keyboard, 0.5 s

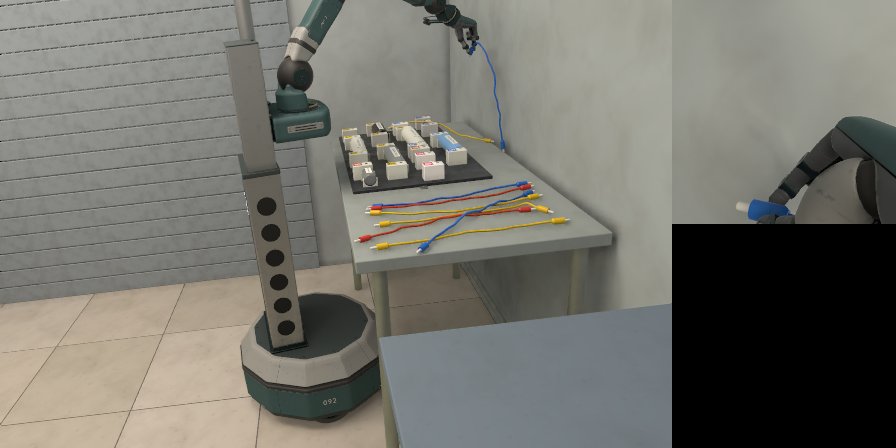R 477 209 2023, 26 96 8, 85 -26 46, 2, tips 15 35 124, 16 58 125, 6 45 63. Base. Camera 1371, -4 39 92, 100 10 0

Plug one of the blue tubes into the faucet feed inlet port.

> a72 f57 w79 k14 q22 l7 x2
